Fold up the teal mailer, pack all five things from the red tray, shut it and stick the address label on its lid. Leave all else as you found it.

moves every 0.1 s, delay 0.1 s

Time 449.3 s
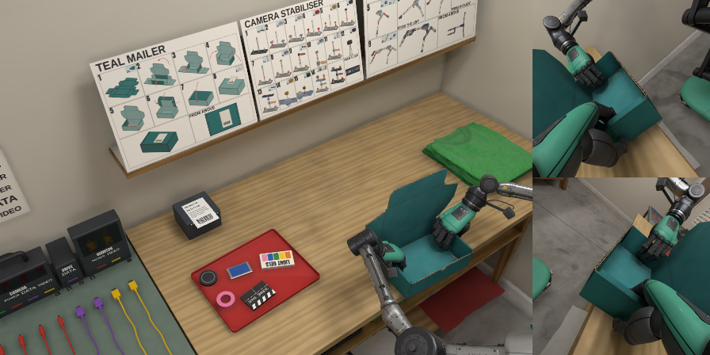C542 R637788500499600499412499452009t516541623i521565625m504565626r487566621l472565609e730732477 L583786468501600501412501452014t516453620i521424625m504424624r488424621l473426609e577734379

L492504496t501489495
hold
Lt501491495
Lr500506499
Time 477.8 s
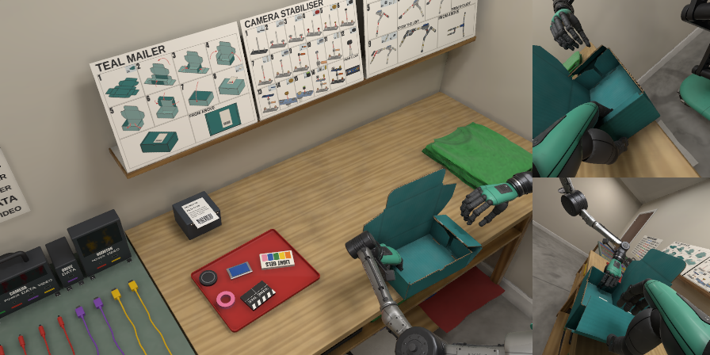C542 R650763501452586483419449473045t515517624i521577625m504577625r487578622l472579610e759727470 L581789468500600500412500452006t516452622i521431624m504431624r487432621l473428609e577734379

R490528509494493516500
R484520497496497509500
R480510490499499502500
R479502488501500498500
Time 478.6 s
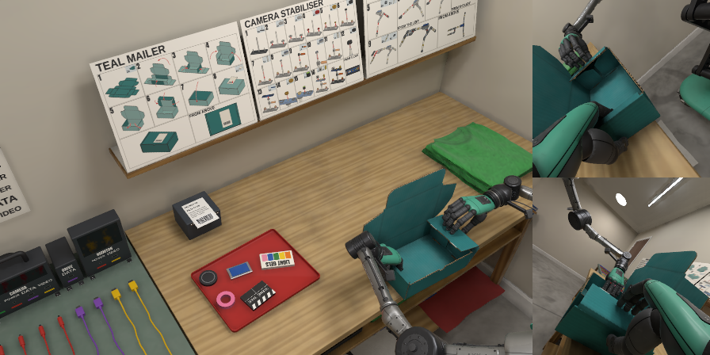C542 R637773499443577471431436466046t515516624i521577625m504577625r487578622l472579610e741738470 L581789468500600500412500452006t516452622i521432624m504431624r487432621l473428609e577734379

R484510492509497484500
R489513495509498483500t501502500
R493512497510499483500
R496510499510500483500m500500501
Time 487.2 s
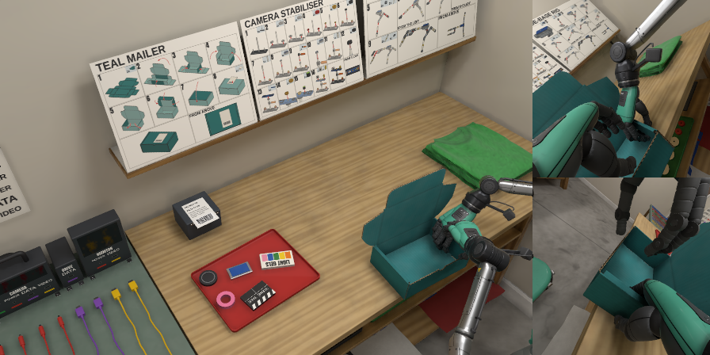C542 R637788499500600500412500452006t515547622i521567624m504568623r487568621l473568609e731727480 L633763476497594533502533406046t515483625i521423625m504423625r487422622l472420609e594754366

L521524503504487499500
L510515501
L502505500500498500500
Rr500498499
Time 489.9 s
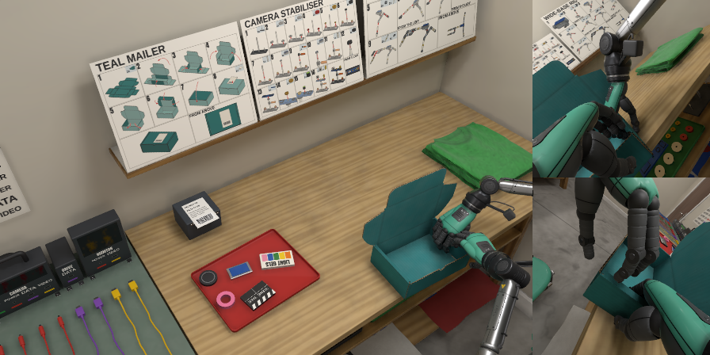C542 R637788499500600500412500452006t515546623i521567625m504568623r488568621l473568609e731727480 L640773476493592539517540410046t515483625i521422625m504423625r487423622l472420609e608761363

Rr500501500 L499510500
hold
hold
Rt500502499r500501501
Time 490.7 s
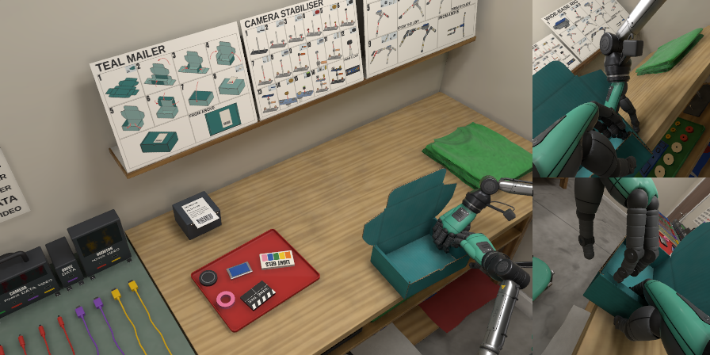C542 R637788499500600500412500453007t515546623i521567625m504569624r488570622l473568609e731727480 L640774476493592539517540410046t515483625i521422626m504423625r487423622l472420609e608761363

Li500505499
Rr500499500
Ri500499500 Li500505499
Rt500501500m500501501 L499509501
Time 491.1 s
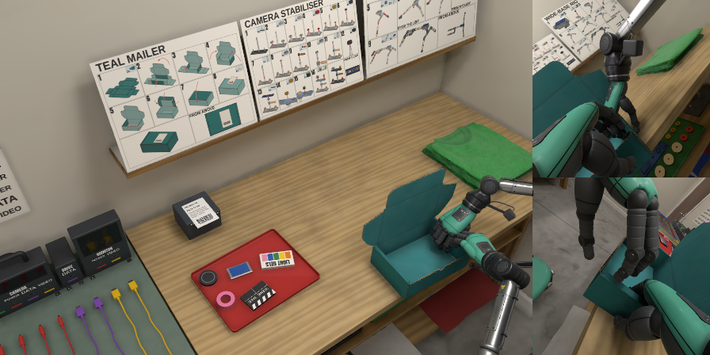C542 R637788499500600500412500453007t515546623i521567625m504569624r488568622l473568609e731727480 L640774476493592539517540410046t515483625i521423625m504423625r487423622l472420609e608761363

Rr500499500 L499507501
L499506500i501506500
L499505500
Rt500501500 L499504500
L500503501
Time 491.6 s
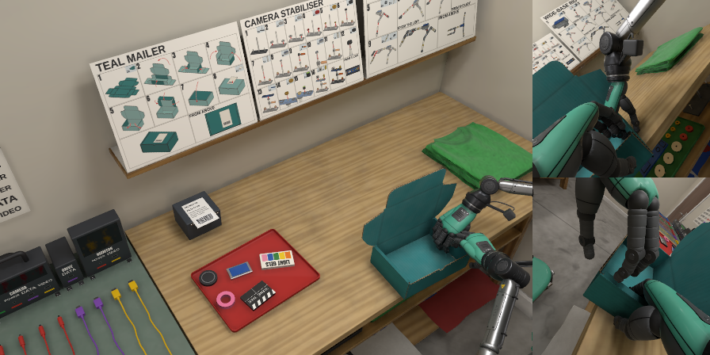C542 R637788499500600500412500452008t515546623i521567625m504570625r488568622l473568609e731727480 L640774476493592539517539410046t515483625i521423626m504423625r487423622l472420609e608761363

hold
hold
R501501500
R500500500i499500500 Li499505499
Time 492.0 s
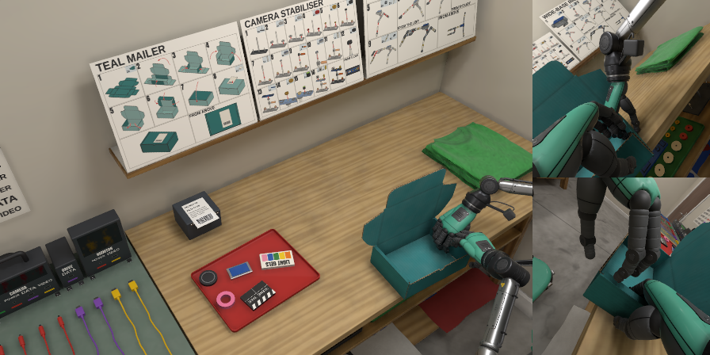C542 R637788499500600500412500452008t515545624i521567625m504569625r488568622l473568609e731727480 L640773477493592538517539409045t515483625i521424626m504423625r487423622l472420609e608761364

R499500500t501500500i500499500
Li499504499
R499500500i500499500 L499503499
L499502499i500504500
Rt500501500
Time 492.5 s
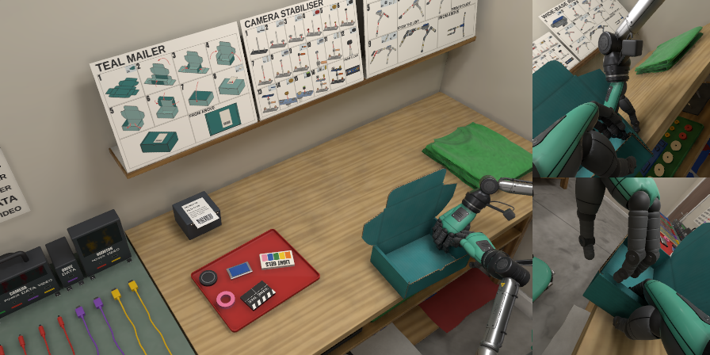C542 R637788499500600500412500452009t516545624i521567625m504570625r488568622l473568609e731727480 L640773477493592538517538409045t515483625i521424625m504423625r487423622l472420609e608761364

Rr500499500
Li500504500
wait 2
L500504500i500503499
Rt499501499 L500506500
L499507499
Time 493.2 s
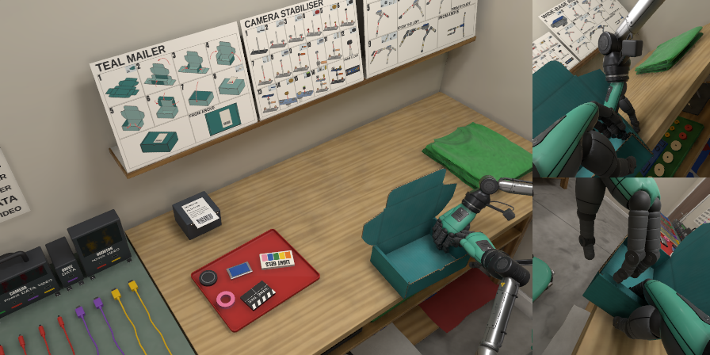C542 R637788499500600500412500452009t515545624i521567625m504570625r488567622l473568609e731727480 L640773477493592538517538409045t515483625i521424625m504423625r487423622l472420609e608761364

L499508499i501503500
L499508500
hold
hold
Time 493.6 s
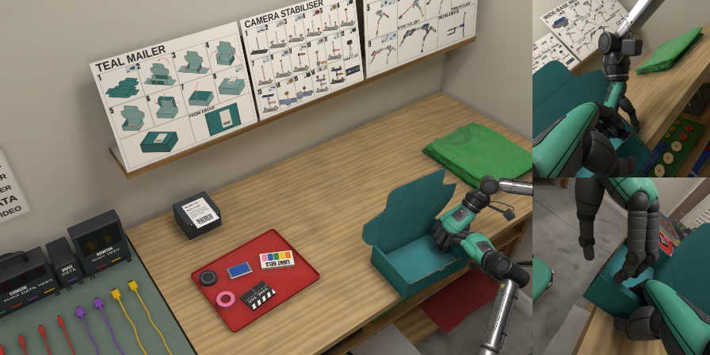C542 R637788499500600500412500452010t515544624i521567625m504570625r488567622l473568609e731727480 L640774477493592539517539410046t515483625i521423625m504423625r487423622l472420609e608761363

Rt501502500 L500508500
hold
L500506500
Rt500502499 L499504500i500505500
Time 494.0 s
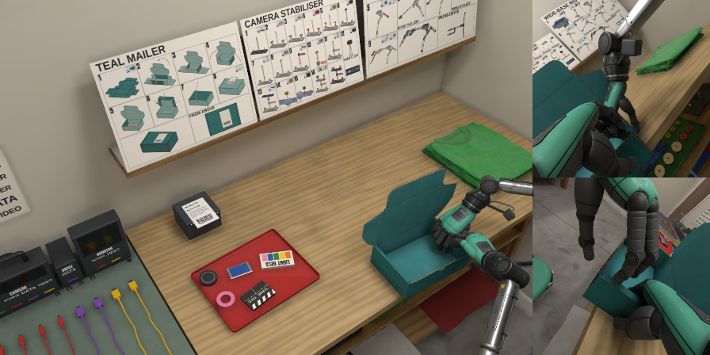C542 R637788499500600500412500452009t515544624i521567625m504570625r488567622l473568609e731727480 L640774476493592539517539410046t515483625i521422625m504423625r487423622l472420609e608761363

Ri501500500
L500504500
L500504500
Rt500501500
Ri499500500 Lt500496500
Lt499496500i500503500
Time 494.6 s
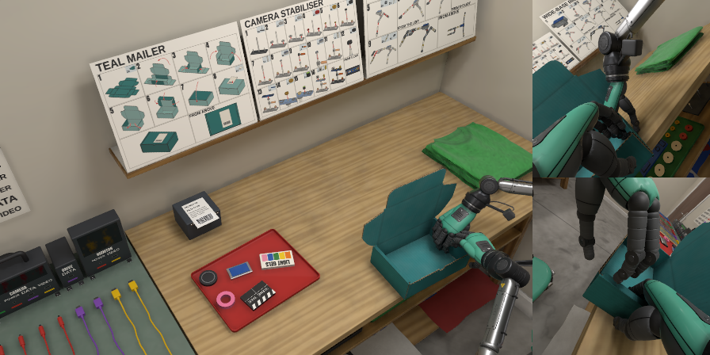C542 R637788499500600500412500452010t515544624i522568625m504570625r488567622l473568609e731727480 L640774477493592538517539409045t515483625i521423625m504423625r487423622l472420609e608761364

Rt500502499 Lt499496500
Lt500496500
Lt500496500
Lt500496500
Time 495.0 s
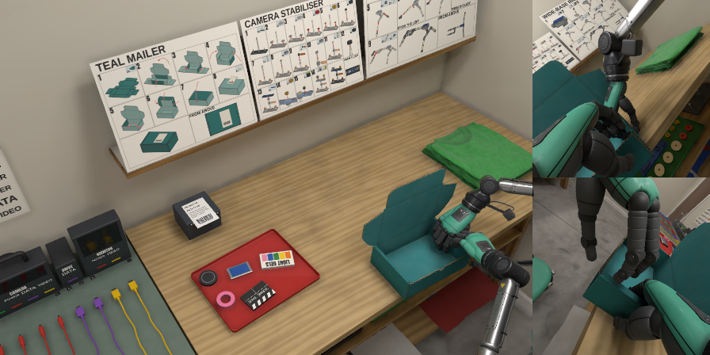C542 R637788499500600500412500452010t515545624i521568625m504570625r488567622l473568609e731727480 L640774477493592538517539409041t515478625i521423625m504423625r487423622l472420609e608761364

Lt500496500i500502500
Lt501496500
Lt501496500
Lt501496500
Lt501496499
Lt501496499i500501500
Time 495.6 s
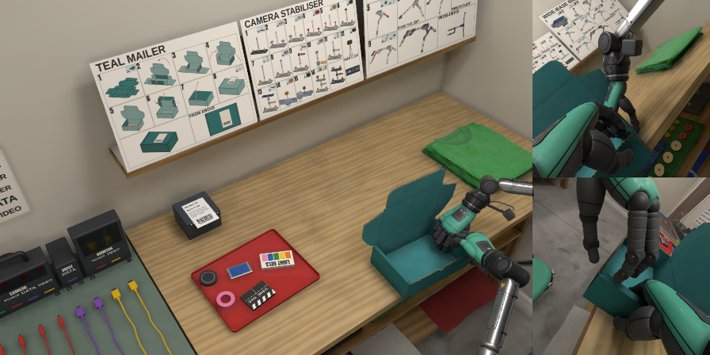C542 R637788499500600500412500452010t515545624i521568625m504570625r488567622l473568609e731727480 L640774476493592538517539409034t516471625i521423625m504423625r487423622l472420609e608761364

Lt501496499
Lt500499500
Lt500496499
hold
Lt501496499i500501500
Lt501497500
hold
Lt500497500
Lt500497499
Lt501496499
Lt501496499
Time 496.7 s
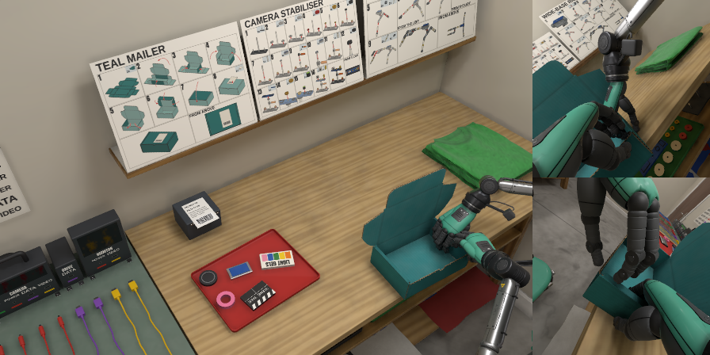C542 R637788499500600500412500452010t515544624i521568625m504570625r488567622l473568609e731727480 L640774476493592538517538409023t517461622i521422625m504423625r487423622l472420609e608761364

Li500501500
Lt500497499
Lt500496499
Li500501500
L499505500t500497499
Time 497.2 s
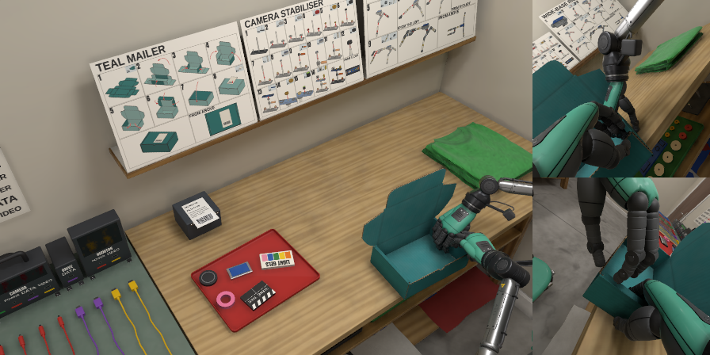C542 R637788499500600500412500452010t515544624i521568625m504570625r488567622l473568609e731727480 L640774476493592538517538409021t518458622i521422625m504423625r487423622l472420609e608761364

L499506501
L499507501t500499500i500501500
L499508501
hold
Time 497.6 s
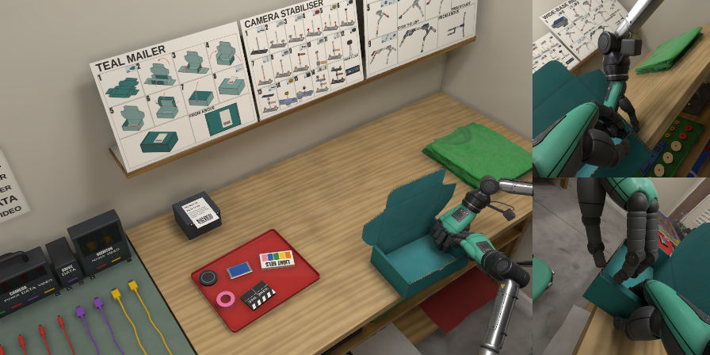C542 R637788499500600500412500452010t515545624i521568625m504570625r488567622l473568609e731727480 L640774476493592538517539409020t518457622i521422625m504423625r487423622l472420609e608761363

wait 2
R499500500 Li500501500
Lt500501500i500500501
R498500500 Li500499500m500499500r500499500l500499500
Lt500502500i500499500m500498500r500498500l500498500
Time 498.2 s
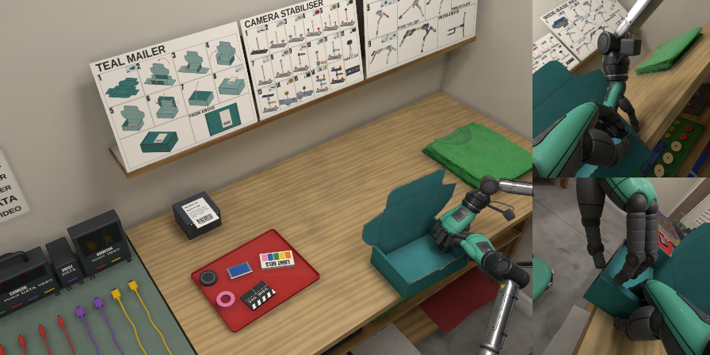C542 R637788498500600500412500452010t514544624i521568625m504570625r488567622l473568609e731727480 L640774476493592539517539410021t518457622i521420625m504423625r487423622l472420609e608761363

L499504500t500503500i500498500m500497500r500497500l500497500
Rr500499500 L499501500t500504500i500497500m500496500r500496500l500496500
Lt499514502i500493501m500495500r500495500l500496500
Lt498520502i501493501m500497500r500497500l500497500
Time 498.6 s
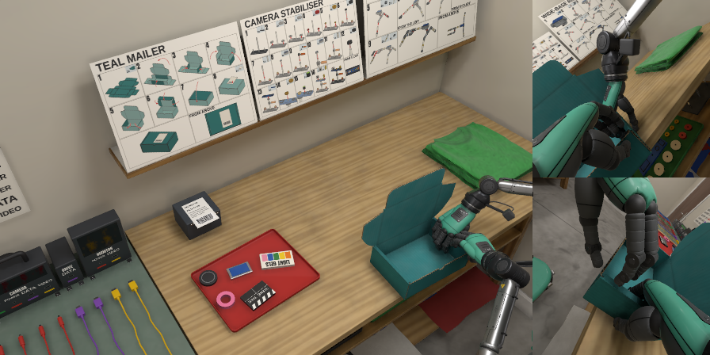C542 R636788498500600500412500452010t514544624i521568625m504570625r488567622l473568609e731727480 L640774476493592538517538409027t518461622i520418625m504419625r487419622l472416610e608761363

Lt498519502i501494501m499500500r501500500l500499500
Lt499513501i501497500m500503500r500503500l500502500
Lt499506500m500504500r500504500
Lt500503500i500501500m500505500r500505500l500502500
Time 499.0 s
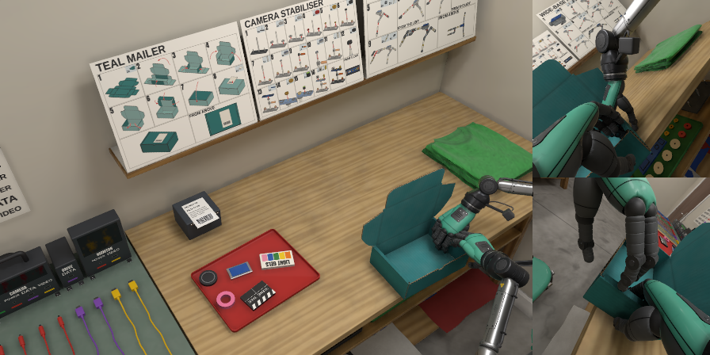C542 R636788498500600500412500452010t514544624i521568625m504570625r488567622l473568609e731727480 L640775476493593537517537409052t515481625i521411626m504419625r487419622l472416610e608761364

L500499500i499504500l500503500
L499499500t500501500i499505500r500502500l500503500
Li500505500l500503500
Li500503500
Li500503500
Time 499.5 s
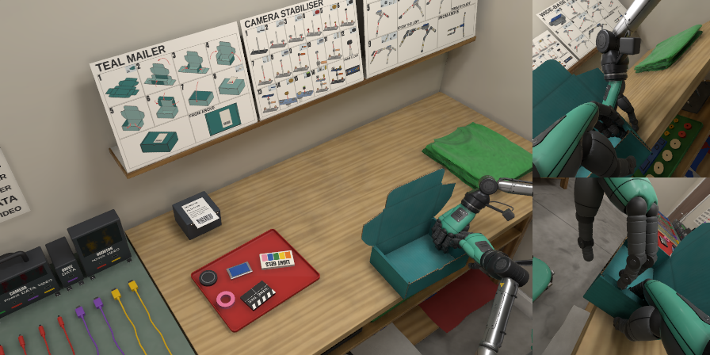C542 R636788498500600500412500452010t514544624i521568625m504570625r488567622l473568609e731727480 L640774477493593537517537409049t515483624i521415625m504423625r487423622l473420610e608761364

hold
L500501499
L500503499
L499505499i500503500
L499507499
Li500504500
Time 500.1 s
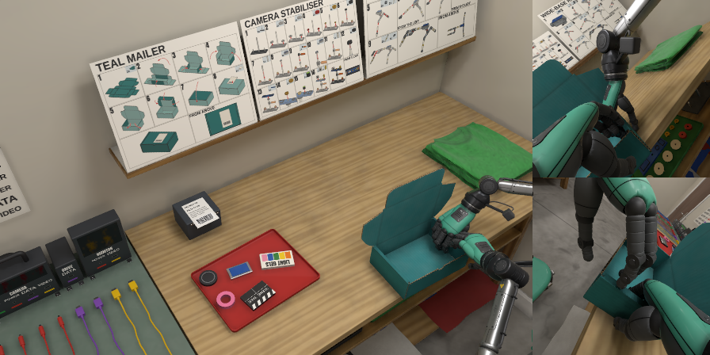C542 R636788498500600500412500452010t514544624i521568625m504570625r488567622l473568609e731727480 L640775476493592538517538409050t515483624i521414625m504423625r487423622l473420610e608761363

L499507500i500505500
L499506500
Li500506500
Li499507500
